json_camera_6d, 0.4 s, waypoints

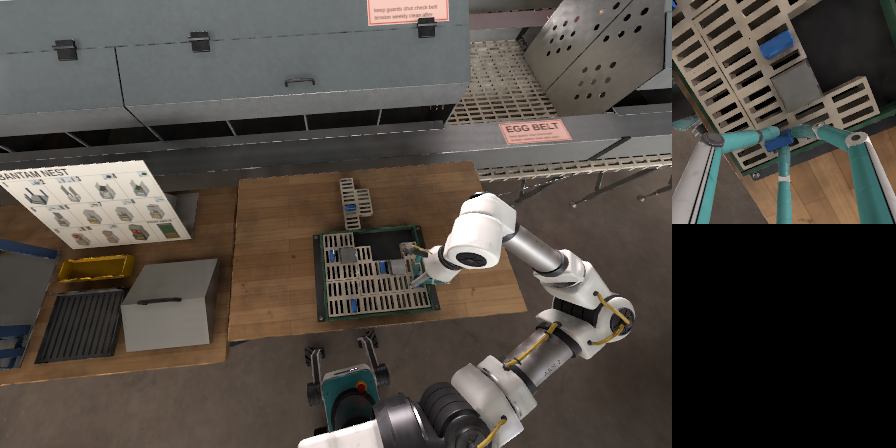R 243 161 666, -2 44 90, 79 -54 29, 16, tips 0 -13 201, 14 9 199, -13 7 201. Base. Camera 719, 0 -36 -93
{"arm": {"position": [0.243, 0.161, 0.666], "rotation": [-0.613, -0.716, 0.335, 0.790, -0.543, 0.286], "gripper": 0.016, "thumb": [0.000, -0.013, 0.201], "index": [0.014, 0.009, 0.199], "middle": [-0.013, 0.007, 0.201]}, "base": [0.000, 0.000, 0.000]}

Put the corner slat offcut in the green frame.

{"arm": {"position": [0.235, 0.135, 0.630], "rotation": [-0.613, -0.715, 0.335, 0.790, -0.543, 0.287], "gripper": 0.027, "thumb": [0.000, -0.020, 0.201], "index": [0.019, 0.013, 0.199], "middle": [-0.019, 0.011, 0.200]}, "base": [0.000, 0.001, 0.000]}
